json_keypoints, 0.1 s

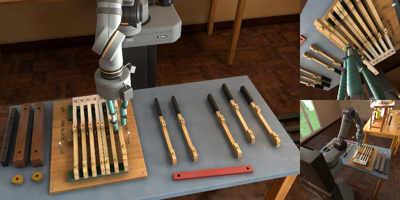R 525 -123 115, 1 0 -100, 1 -100 0, 20. Base. Camera 1219 -151 840, -72 14 -67, 19 98 0
{"arm": {"points": [523.9, -123.3, 235.4, 524.8, -102.9, 115.5, 525.0, -142.6, 115.3]}, "base": [0.0, 0.0, 0.000]}

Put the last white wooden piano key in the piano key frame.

{"arm": {"points": [523.5, -177.2, 235.4, 525.4, -161.0, 115.4, 525.5, -192.9, 115.4]}}
